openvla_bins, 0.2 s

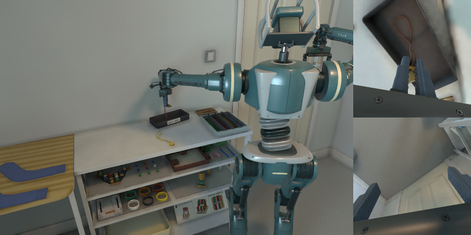R 782 -277 1455, 4 90 42, -99 -1 12, 110. L -72 -86 1719, 4 90 43, 24 -43 87, 11. Base. Camera 779, -4 -90 -42

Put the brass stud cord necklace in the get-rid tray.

128 128 128 128 128 128 255 152 146 151 128 128 128 0 128 128 128
